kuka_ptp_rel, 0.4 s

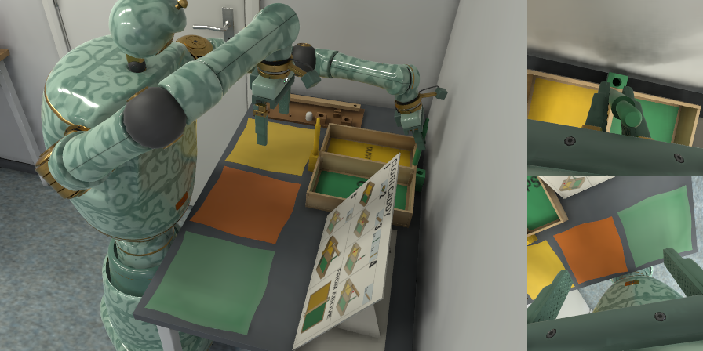R joints 140 9 -94 87 -91 117 -141, 412 11 397, 0 0 -100, 0 -100 0, 110. L joints 87 43 -67 60 91 -86 47, 703 403 155, 43 5 -90, 13 -99 1, 15. Torso joints 268. Base. Camera 714 -743 971, -30 69 -66, 92 39 0

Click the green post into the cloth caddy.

L: PTP_REL {A1 -0.39, A2 -4.77, A3 0.17, A4 -7.69, A5 -2.02, A6 3.28, A7 -3.91}
L: GRIP(0.0)
